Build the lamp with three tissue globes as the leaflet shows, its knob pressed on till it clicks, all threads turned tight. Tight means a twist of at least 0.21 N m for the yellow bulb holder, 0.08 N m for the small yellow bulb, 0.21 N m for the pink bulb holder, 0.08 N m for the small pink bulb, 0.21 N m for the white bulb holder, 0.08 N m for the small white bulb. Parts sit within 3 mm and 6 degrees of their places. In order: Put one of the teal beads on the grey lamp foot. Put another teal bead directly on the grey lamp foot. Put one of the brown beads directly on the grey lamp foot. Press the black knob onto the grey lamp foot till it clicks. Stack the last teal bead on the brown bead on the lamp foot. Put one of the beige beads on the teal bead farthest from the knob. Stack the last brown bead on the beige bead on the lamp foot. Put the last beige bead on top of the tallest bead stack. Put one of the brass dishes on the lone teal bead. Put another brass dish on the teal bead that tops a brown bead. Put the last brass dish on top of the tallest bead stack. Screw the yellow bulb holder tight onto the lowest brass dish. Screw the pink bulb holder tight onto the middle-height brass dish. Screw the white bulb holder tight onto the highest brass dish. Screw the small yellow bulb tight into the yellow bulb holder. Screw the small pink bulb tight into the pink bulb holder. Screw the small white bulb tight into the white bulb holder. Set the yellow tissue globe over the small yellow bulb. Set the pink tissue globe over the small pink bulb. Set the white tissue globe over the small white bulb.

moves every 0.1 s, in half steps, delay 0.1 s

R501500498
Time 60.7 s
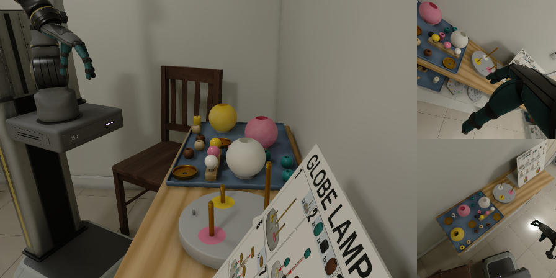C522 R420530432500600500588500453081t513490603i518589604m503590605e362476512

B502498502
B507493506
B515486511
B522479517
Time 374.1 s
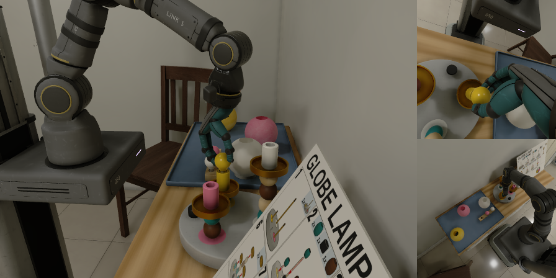C522 R505569392531590469436544563029t513518605i517560605m503559605e445483422

Rt500504500i500498500m500500499
R502500498500504500500t501510498i500495499m500499499
R502500498500524500500t501512498i500493499m500498499
R504500500500552500500
R506500503500586500500t501511498i500492499m501495499
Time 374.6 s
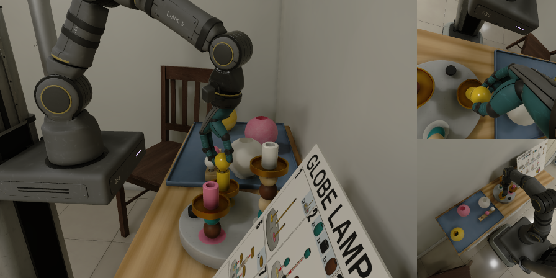C522 R505569392527590465445544571026t512520605i518559605m503558605e446483422

R508500503500610500500i500492498
R510500501502624500500i499492498
R510500499502630500500t502513497
R508500497500632498500t502514496i499491497m500495498
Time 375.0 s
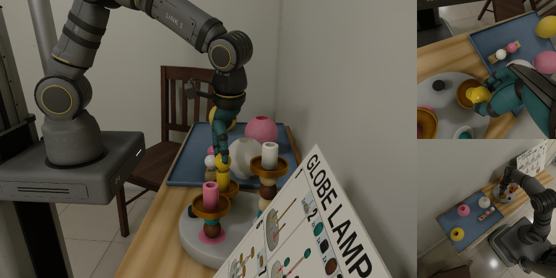C522 R506569392497590456505544590026t512519605i518558605m504557605e446483422

R509500495500630498500t502516496e496498516
R507500495500630498500t502515496
R507500493500630500500i499490498
R505500492500632500500
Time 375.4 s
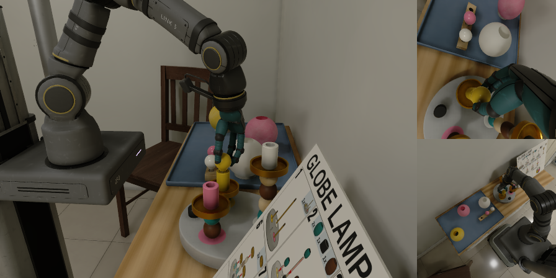C522 R506570392470590468563544565025t513520604i518558605m504557605e446483424

R505500492500632500500
R503500490500630498500
R501500490500630498500e496502534
R499500492500630498500e502506540
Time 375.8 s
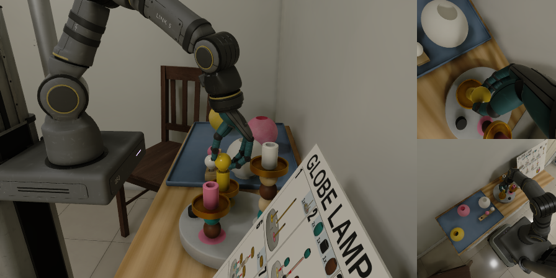C522 R506570392457590505589544490025t513520604i518558605m504557605e444483429

R497500492500632500500e507510549
R495500491500632500500e512516552
R495500493500632500500e518524558
R494500495500630500500
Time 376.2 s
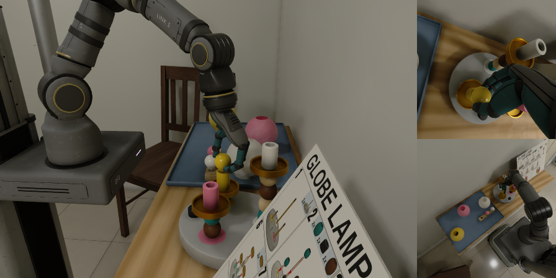C522 R506570391474590535554544428025t512520604i518558605m503557605e446485438

R492500497500630500500
R492500499500630500500
R492500499500630500500
R494500501500620500500e531548546
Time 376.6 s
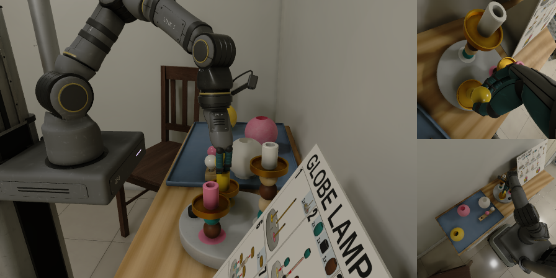C522 R505570391503590544495544410025t512520604i518558605m503557605e449490446

R494500501500608500500
R496500504500592502500
R496500504500580502500
R498500502500568500500t505515496m500494498
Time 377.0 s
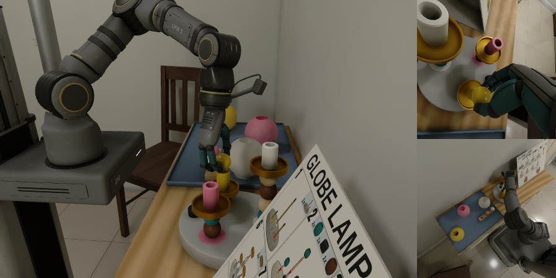C522 R505570391530590531437543435025t510520604i518558605m504558605e455499453

R498500502500558500500
R498500502502550500500
R498500502502542500500t508515496
R500500500502528500500
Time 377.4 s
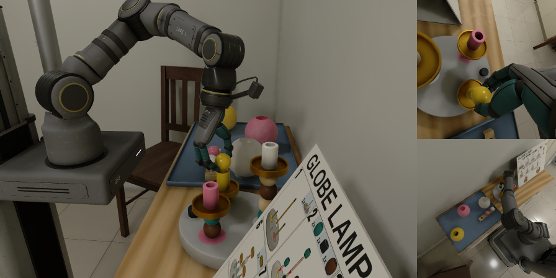C522 R505570392538590521421544456025t509521604i518558605m503557605e456501454

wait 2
Rt510514497i499489497
hold
R500498498500504500500t511514497
R500498498500516500500
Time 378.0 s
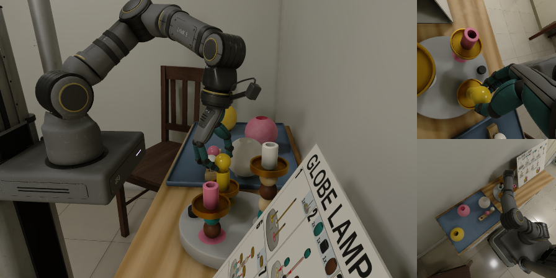C522 R505570392540590517418544463024t509521604i518558605m503557605e457502454

R500500500500534500500
R500500500500550500500
R500500502502556500500e516520504
R500498500502542500500t509515496m500495499
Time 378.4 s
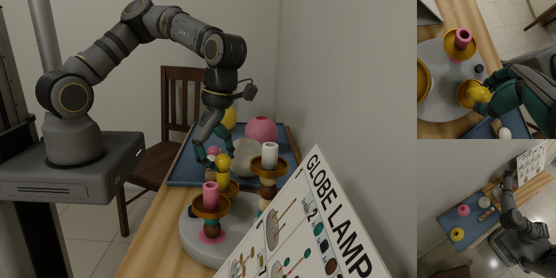C522 R505570392542590510413544477025t511520604i518558605m503557605e458503455

hold
hold
hold
hold
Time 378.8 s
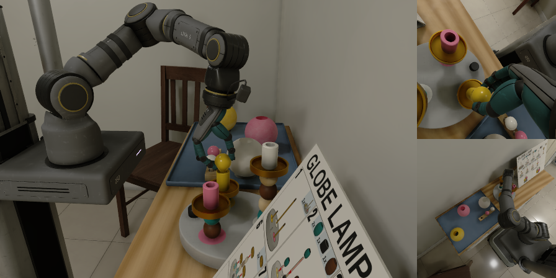C522 R505570392544590503410544494025t514520604i518558605m503557605e459505455

R500500500e486468480
Rt502514496e472440461
Re462424442
Re459428433
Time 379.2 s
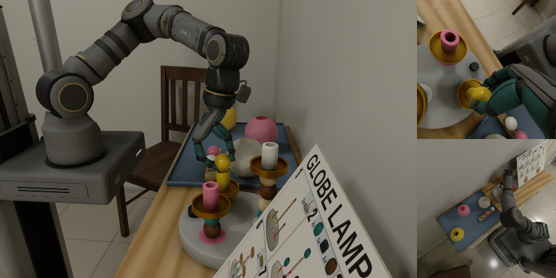C522 R505570392543590503410544494025t517520604i518558605m503557605e458501452

Re461436429
Re463446430
Rt501515496i499491497e467456432
Re471466434
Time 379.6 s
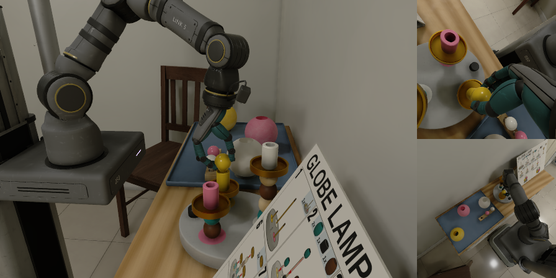C522 R505570392543590503410544494025t516520604i518557605m503557605e449487437

Re472474439
Rt500515496e476480443
Re480484447
Re483488452
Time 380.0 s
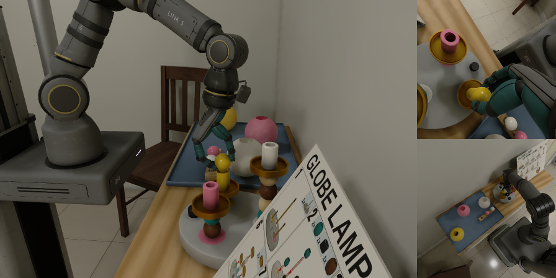C522 R505570392543590503410544494025t516520604i518558605m503557605e446484429

Re485490456
Rt499514496e486494458
Re486496462
hold
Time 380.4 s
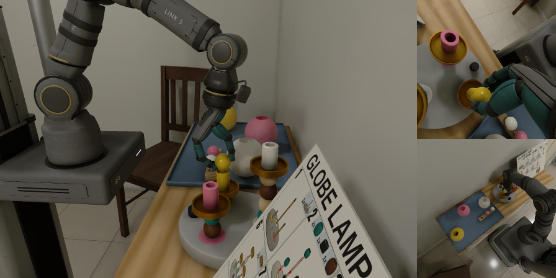C522 R505570392544590503410544494025t516520604i518558605m503557605e443482421

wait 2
Rt499513497i499492498
Rt499514497i499491498m501494498
hold
Rt499510498i499494499m501496499
Rt500502500i500499500m500499500
Rt500499500i500501500m500501500
Rt500499500i500501500m500501500
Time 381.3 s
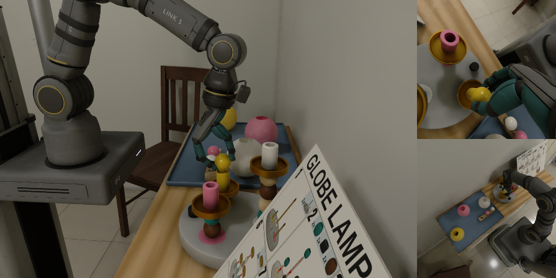C522 R505570392544590503410544494028t516518605i518559606m503558605e442482418

Rt500498500i500502500m500502500
Rt500498500i500502500m500503500
R498494500t499493500i500507500m500508500
R488476499t498492500i500509500m500510500
R478454498500496500500
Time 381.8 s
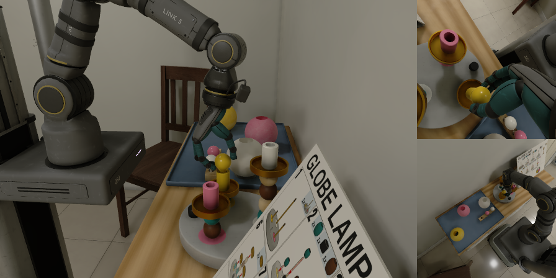C522 R504569392544590503410544494041t515512605i518566606m503566606e441481418

R468432497500484502500
R462420494500472502500t499499500i499501500
R460414494500462502500t499499500
R458414493500458502500
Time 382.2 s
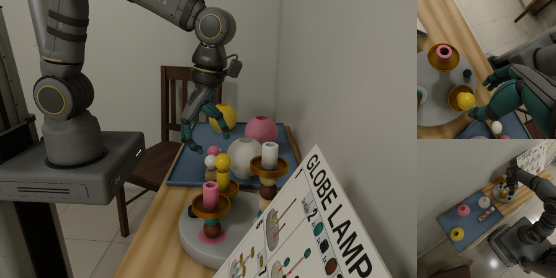C522 R498555391542590509412543481048t513509605i518569606m503570606e431477419

R460416494498456504500
R462418494498456504500
R464422494500454504500
R466424494500454502500
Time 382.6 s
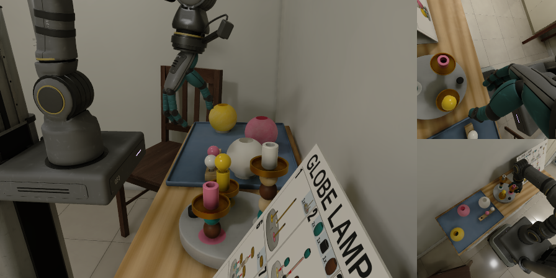C522 R491540391537591519420542457048t513509605i517569606m503570606e420476421

R466426496500454502500
R470426497498456502500
R476426497498456504500
R486426498498454504500
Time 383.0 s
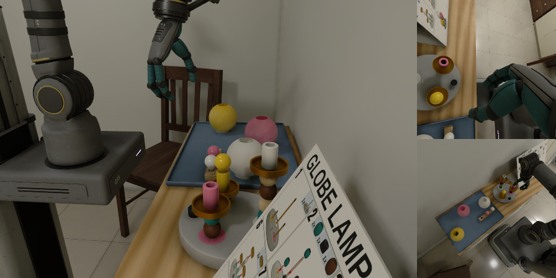C522 R485527391529591528435540436048t513509605i517569606m503570606e412475422

R494426499498454502500
R500426504498454502500
R501428508498456502500
R503430512498456502500
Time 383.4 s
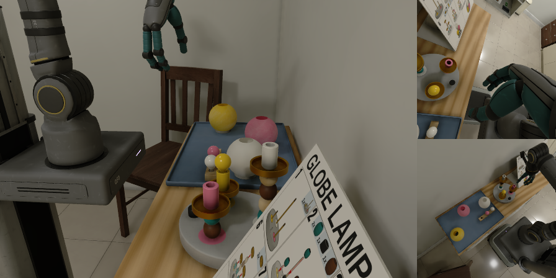C522 R484514391519592533455538419048t513509605i517569606m503570606e411475422

R506432517500456502500
R508432521500454502500
R511436527498454502500
R512440534498454500500
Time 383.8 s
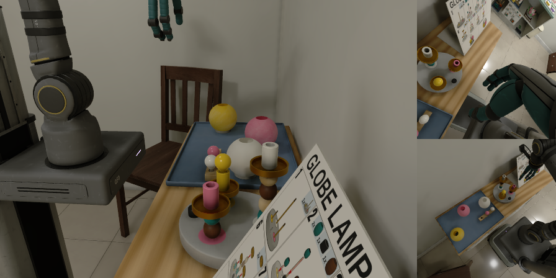C522 R484502395508593536479537410048t513509605i517569606m503570606e412475422

R516446540498454500500
R517452546498456500500
R521462551498456500500
R522470557498456500500
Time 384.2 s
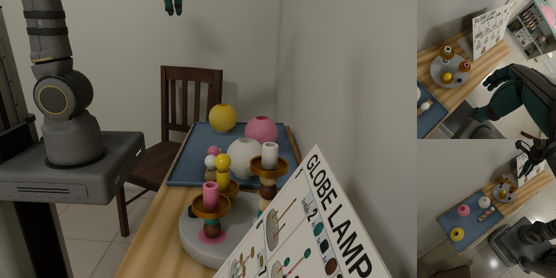C522 R487493403498593536505536407048t513509605i517569606m503570606e415475422

R524480559498454500500
R522488555498458500500
R516496536500474500500
hold
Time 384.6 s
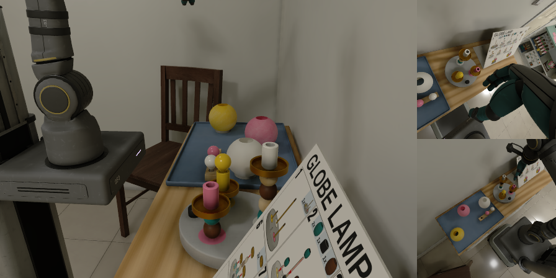C522 R490490413490594533528534410048t513509605i517569606m503570606e417475423

hold
hold
R510504519500484500500
R518508542498468500500
R524516559498456500500
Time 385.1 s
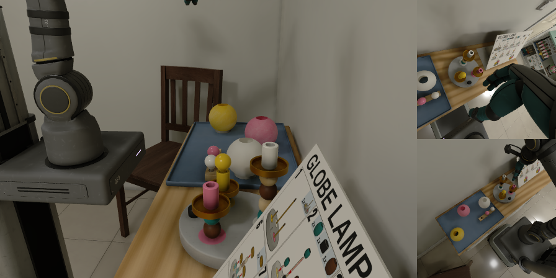C522 R490490414489594533531535411048t513509605i517569606m503570606e417475423

R526520561498454500500
R524526557498456498500
R524532555498456498500
R522536553500456498500
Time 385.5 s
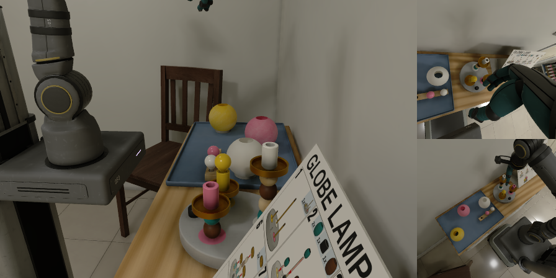C522 R495494426480594526556533424048t513509605i517569606m503570606e417475423

R523540551500454498500
R521544549500454498500
R519546546498454498500
R517550544498456498500
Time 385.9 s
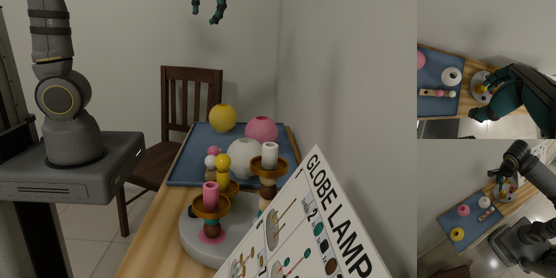C522 R498501434475595520574532440048t513509605i517569606m503570606e417475424

R518552540500456498500
R516556538500454498500
R516558536500454498500
R514560534500456496500
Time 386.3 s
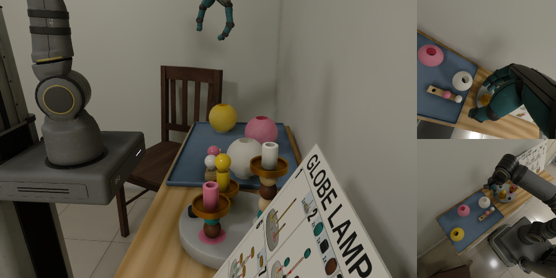C522 R501512442471595510589531466048t513509605i517569606m503570606e417475424

R513562532500456496500
R511564527500456498500
R509566525500454498500
R510570523500454498500
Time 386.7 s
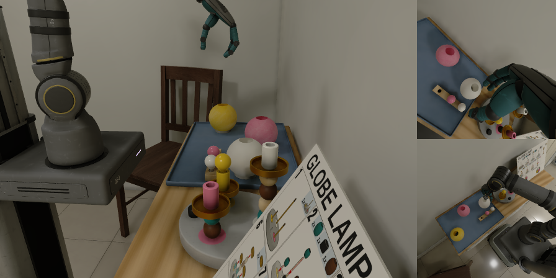C522 R503521447470595503595530489048t513509605i517569606m503570606e417475424

R508572521500454496500
R508574517502456496500
R507576513502456498500
R503578510502456498500
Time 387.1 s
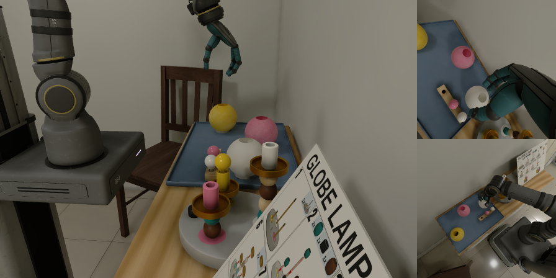C522 R505536451473596494594528519048t513509605i517569606m503570606e419475425

R501580508500454498500
R500582504500454498500
R498584500500456498500
R495588491502456498500
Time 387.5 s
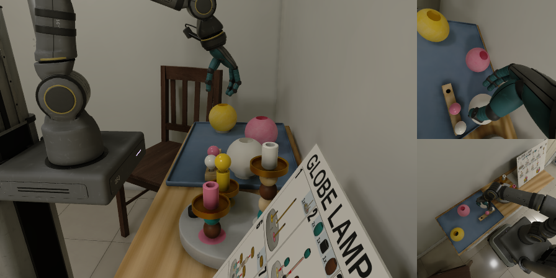C522 R505551453476596487585527545048t513509605i517569606m503570606e424476425

R489588487502456498500
R486590480502456498500
R484588480502458498500
R488580483502466498500
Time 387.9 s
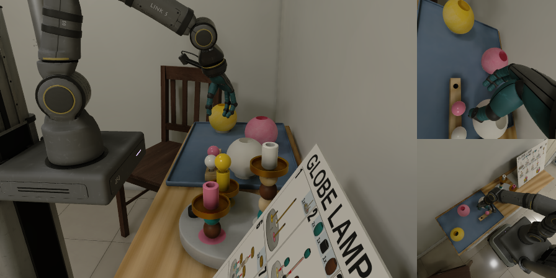C522 R503567451481597482570526567048t513509605i517569606m503570606e429477426

R490566485500478498500
R493540489500488498500
hold
R500504498
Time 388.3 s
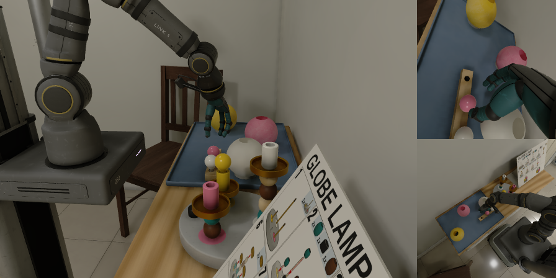C522 R501578448485597480561525576048t513509605i517569606m503570606e434478426

hold
hold
R500516496
R499534492
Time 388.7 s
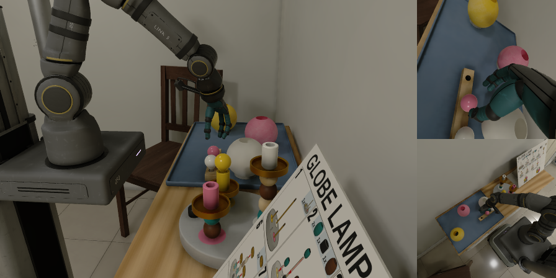C522 R501578448485597480560525576048t513509605i517569606m503570606e434478426

R495546487
R495546487
R495538489
R497528494
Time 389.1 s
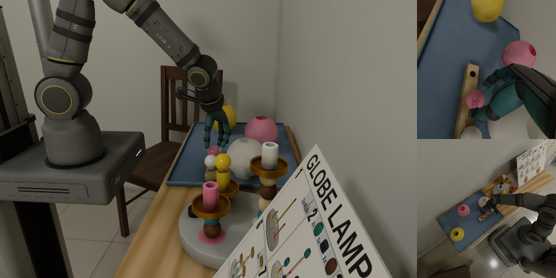C522 R501585447485597480560525576048t513509605i517569606m503570606e438480426

R496516496
hold
hold
hold
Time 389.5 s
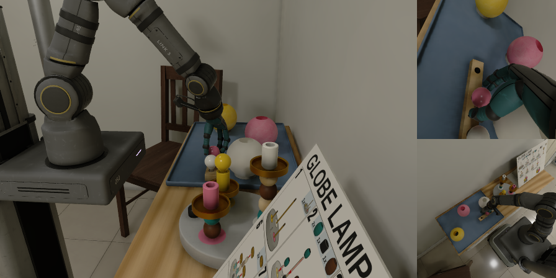C522 R500589446485597480560525576048t513509605i517569606m503570606e440480425

Rt500502500i500498500m500497500
Rt500505500i500496500m500495500
Ri500495500m500495500
Rt500505500i500495500m500494500
Rt500504500i500494500m500494500
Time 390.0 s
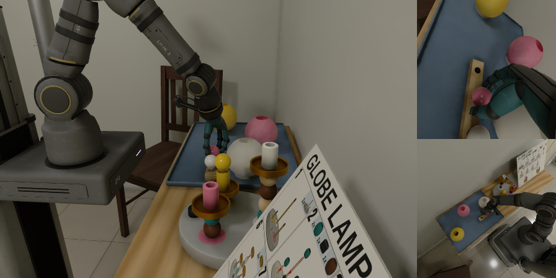C522 R500589446485597480560525576040t513513605i517565606m503565606e440480425

Rt500504500i500494500m500494500
Rt500504500i500494500m500494500
Rt500505500i500494500m500494500
Rt499500500i500494500m500494500
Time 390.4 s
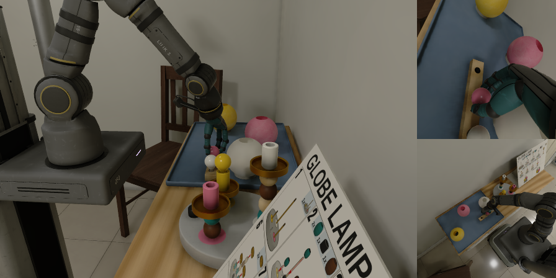C522 R500589446485597480560525576029t513517605i517559606m503558606e440480425

Rt500504499i500497499m500499499
Rt500511497i500495498m500498498
Rt501517496i500493497m501498498
R500496500t501513497i500494498
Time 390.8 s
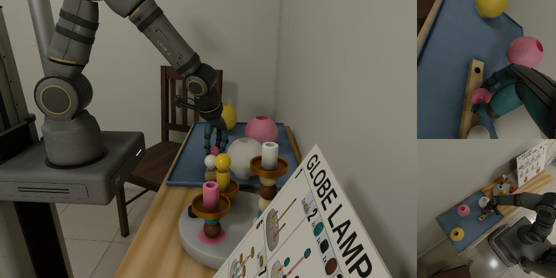C522 R500589446485597480560525576027t513518604i518557605m503557605e440480425

R500482500t501509499i500494499
R500466498
R500456496500498500500
R501454494
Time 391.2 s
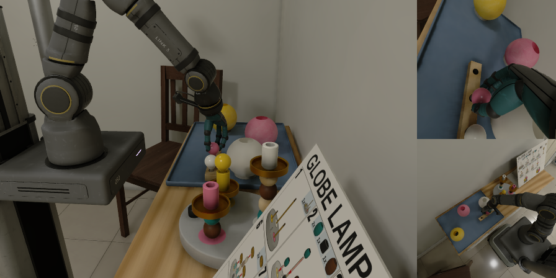C522 R500584446485597480560525576026t513518605i518557605m504557605e437479425

R501456488500496500500
R500454480500494502500
R500446460500490502500
R501436440500488500500
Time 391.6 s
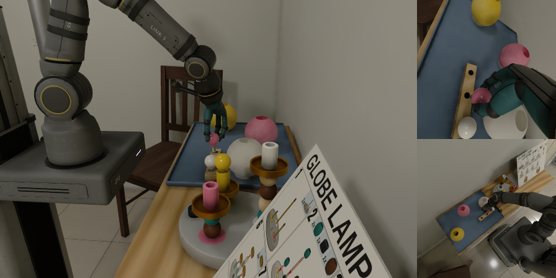C522 R500575443486597480557525578026t513518605i518557606m504557605e431478424

R501430416500484500500t501510498i499494498
R501432400500482500500t502512497i499493498m500496499
R500436387500480502500t502513497i499492498
R499442381500478502500t502514497m500495499
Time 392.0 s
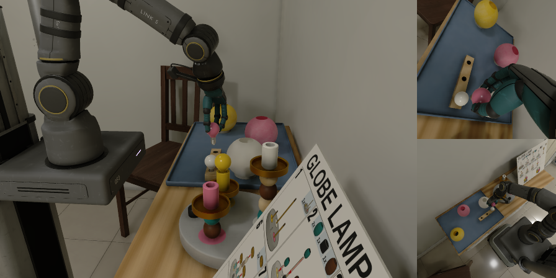C522 R500563426488597478549525584026t514518604i518557605m504557605e426476422

R499450379500478502500
R501456377500478500500t501513497
R500460375500478500500
R500464373500478500500
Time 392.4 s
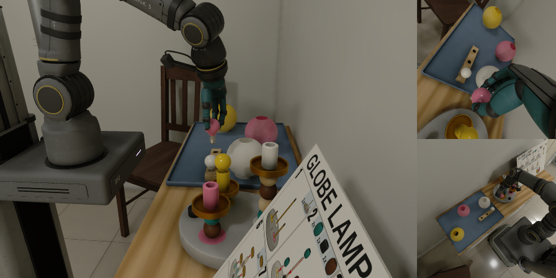C522 R500556407491597477538524589026t514518604i517557605m504556605e428477419

R500470373498478502500
R500476373498478502500
R500482375498480502500
R499488381500482500500
